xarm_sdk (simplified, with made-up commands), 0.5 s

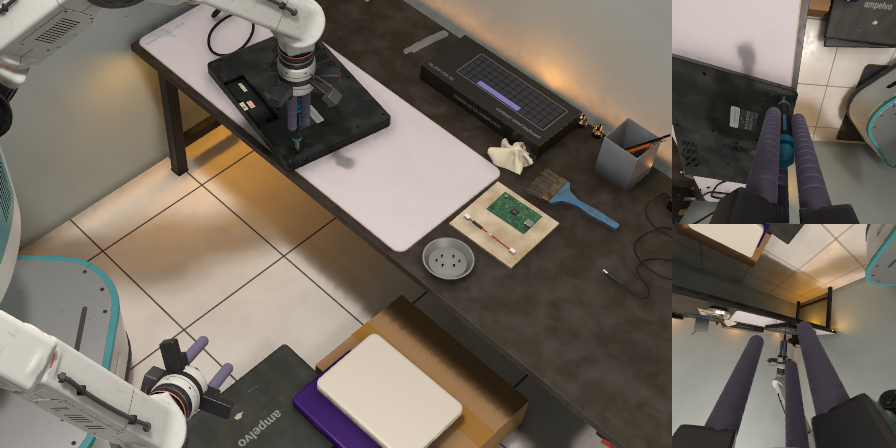R 473 -186 160, 22 79 -57, -70 -28 -66, 48. L 589 370 127, 0 -1 -100, -46 -89 0, 17. Camera 648 -1043 1582, 1 62 -78, 100 2 3
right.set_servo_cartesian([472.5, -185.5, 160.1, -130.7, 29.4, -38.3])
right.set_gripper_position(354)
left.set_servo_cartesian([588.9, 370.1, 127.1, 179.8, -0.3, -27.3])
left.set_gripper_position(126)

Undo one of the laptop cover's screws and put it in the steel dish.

right.set_servo_cartesian([472.5, -185.3, 160.2, -130.7, 29.3, -38.3])
left.set_servo_cartesian([588.2, 369.9, 136.7, 179.8, 0.0, -25.6])
left.set_gripper_position(2)
